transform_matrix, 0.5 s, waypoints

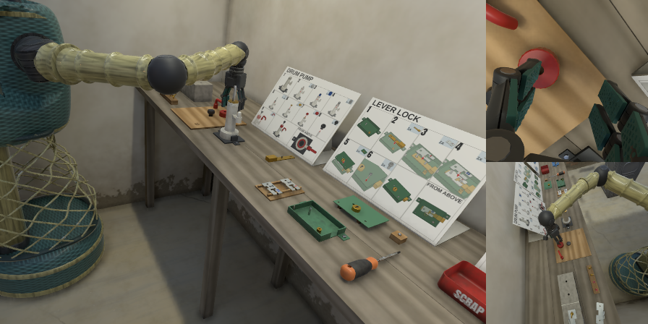R 746 -489 923, 2 0 -100, 35 -94 1, 66. Camera -170 -1532 1348, 63 63 -45, 75 -65 13
matrix: 0.938 0.346 0.020 0.746 0.346 -0.938 0.000 -0.489 0.019 0.007 -1.000 0.923; gripper: 0.066

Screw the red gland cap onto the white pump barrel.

matrix: 0.918 0.397 0.002 0.736 0.397 -0.918 -0.010 -0.451 -0.002 0.010 -1.000 0.901
